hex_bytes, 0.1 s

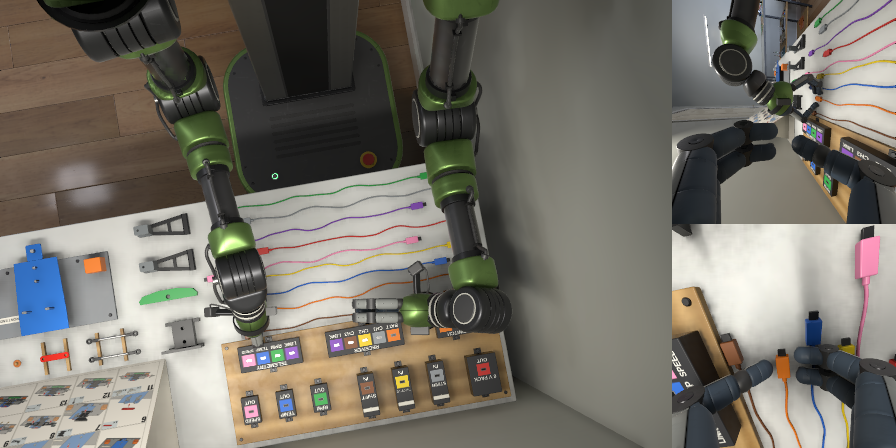R -149 1401 -63, 0 100 0, -8 0 100, 20, tips 0 -19 129, 12 18 130, -12 18 130. L 36 1247 -58, -97 25 -2, 25 97 -4, 14, tips 0 16 129, 12 -15 130, -12 -15 130. Base. Camera 1401, 0 100 8, 100 0 0

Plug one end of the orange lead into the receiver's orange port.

800800800800800800D66800800800800800800800800800800800800800800800E33800800800800800800800800800800800800
